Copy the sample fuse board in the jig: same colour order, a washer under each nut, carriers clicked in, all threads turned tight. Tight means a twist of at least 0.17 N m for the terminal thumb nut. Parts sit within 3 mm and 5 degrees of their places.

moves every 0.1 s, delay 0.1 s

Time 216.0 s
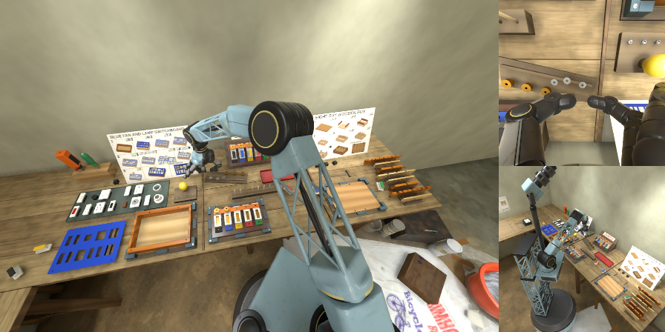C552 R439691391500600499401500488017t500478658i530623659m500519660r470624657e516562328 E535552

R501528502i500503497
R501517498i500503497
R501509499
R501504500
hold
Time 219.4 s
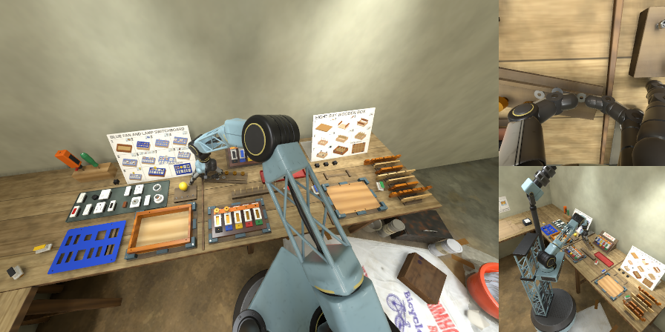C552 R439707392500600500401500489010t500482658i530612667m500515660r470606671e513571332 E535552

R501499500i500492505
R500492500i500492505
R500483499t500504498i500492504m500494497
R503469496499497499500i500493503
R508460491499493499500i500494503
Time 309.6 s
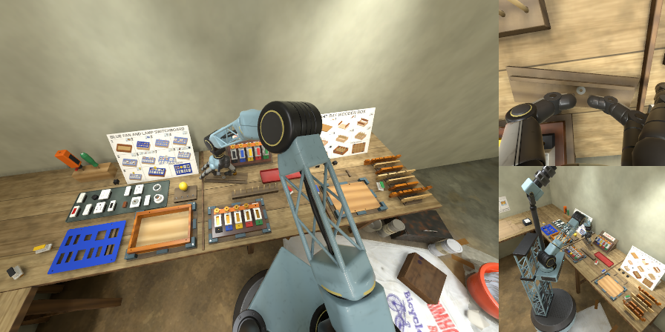C552 R458702394500600500400500499017t500479658i530624657m500519660r470625657e523561330 E535552

hold
R501505500
R502511500
R502514500
R501512500
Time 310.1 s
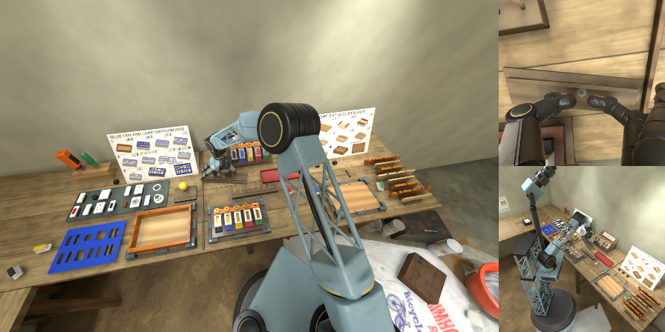C552 R458705394500600500400500499017t500479658i530624657m500519660r470625657e523562331 E535552

R500509499
R500506499
R501503500
hold
hold
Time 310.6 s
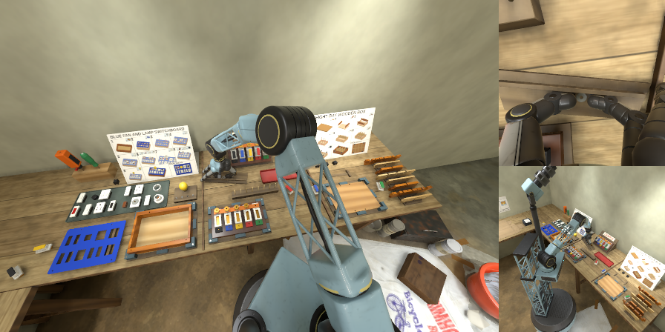C552 R458709395500600500400500499017t500479658i530625657m500519660r470625657e522565332 E535552

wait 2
R501500499
hold
R501501499
Rt500502500m500499500
Rt500505500m500496500
hold
R500501499t500504500m500496500
Rt500503500m500496500
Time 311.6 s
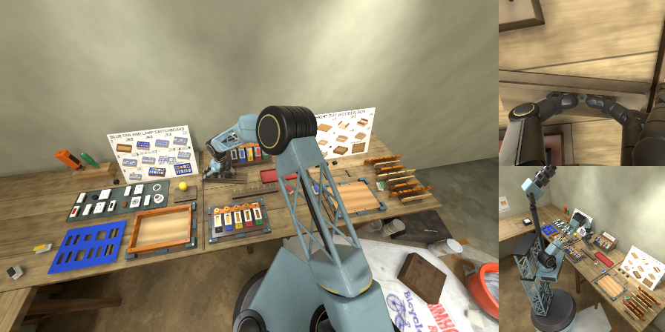C552 R458709395500600500400500499010t500482658i530625656m500516660r470625657e522565332 E535552

Rt500500499i500499501m500498499r500499501
Rt500501498i500495504m500495497r500496504
Rt500502498i500493506r500493506
Rt500503498i500493506m500494497r500491507
Ri500492506m500495498r500490508
R502501500r500493505
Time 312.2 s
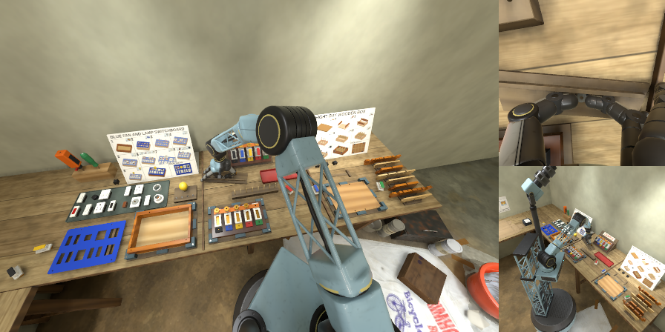C552 R458709395499600500400499499010t500482658i530623658m500515659r470617664e522565332 E535552

Ri500492506r500494504
hold
R502501499i500492506r500493504
R502495499500500497500r500492505
R503486499r500492505
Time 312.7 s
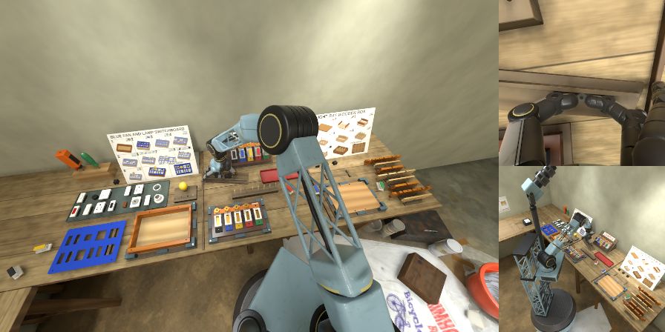C552 R458708395498600500400498499010t500482657i530619661m500515660r470611668e523565332 E535552

R504471497500497497500i500492505r500492505
R507457493499493498500i500492505r500494503
R513456486498487499500i500492505
R519466480497480500500i500493504r500497501
R527480473496472500500i500493504r500497501
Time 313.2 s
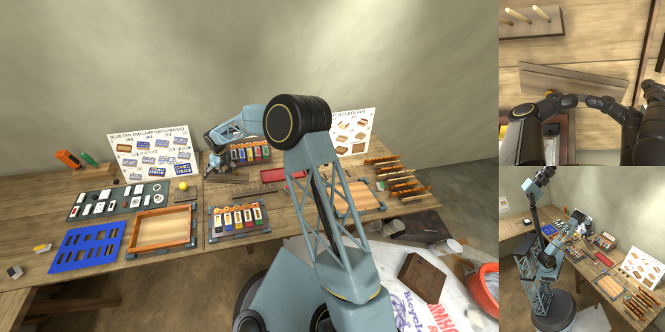C552 R462691390502600499401501484010t500482657i530606670m500515660r470600674e530551326 E535552

R533490466495466500500i500494504r500496502
R536496462495463501500
R537498462495462502500i500494503r500497501
R538499461494462502500
R538500461494462502500
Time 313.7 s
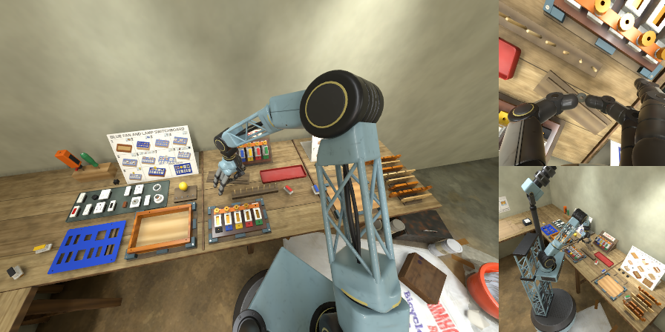C552 R478687374503600494426498433010t500482657i530599674m500515660r470595676e546543323 E535552

R537500461494462503500
R537499462493462504500
R536500464493464504500
R533501466494467504500
R526505472495473504500
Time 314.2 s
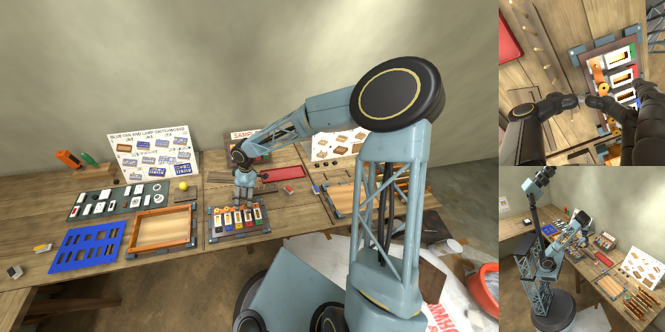C552 R499686352505599486493487401010t500482657i530596675m500515660r470594676e570538319 E535552

R519510480496481503500
R511517489498489502500
R505521495499495501500
R502517497
R502510499
